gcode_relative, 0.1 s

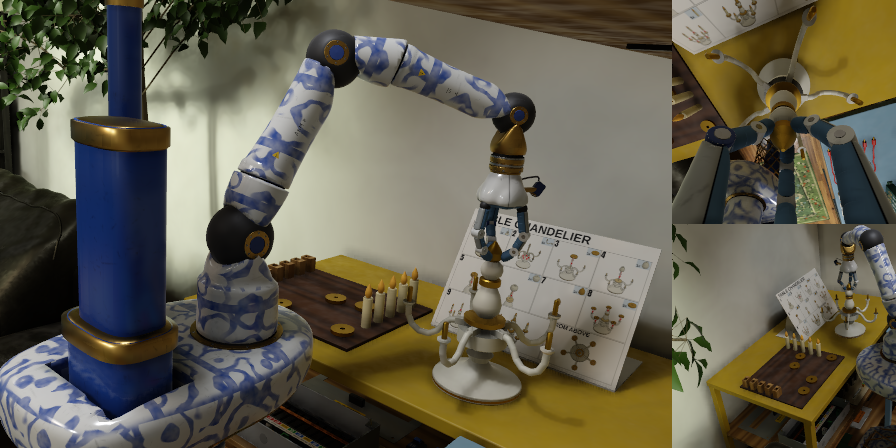R 424 -285 267, 0 0 -100, -76 -65 0, 23, tips 0 -20 146, 18 7 146, -14 13 146. Base. Camera -631 -772 582, 75 62 -25, 65 -76 7

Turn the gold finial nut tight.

G91 G1 X0.0 Y0.0 Z0.0 A0.0 B0.0 C-4.4 S8.0
M100 (index) -1.2 1.2 -0.2
